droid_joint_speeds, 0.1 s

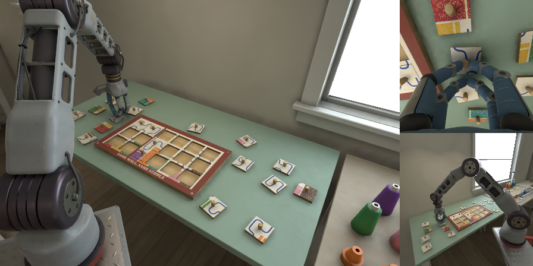R joints 21 39 93 0 49 -45, 869 -213 30, -1 0 -100, 91 41 -1, 7, tips 18 -12 146, 18 11 146, -18 7 146, -18 -5 146. Torso joints 334. Base. Camera -123 -160 604, 74 -32 -59, -39 -92 1

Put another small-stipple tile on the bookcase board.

[0.00, 0.00, 0.00, 0.00, 0.00, 0.00, 1.00, 0.000, 0.000, 0.000, 0.000, 0.000, 0.000, 0.000, 0.000, 0.000, 0.000, 0.000, 0.000, 0.000, 0.000, 0.000, 0.00]
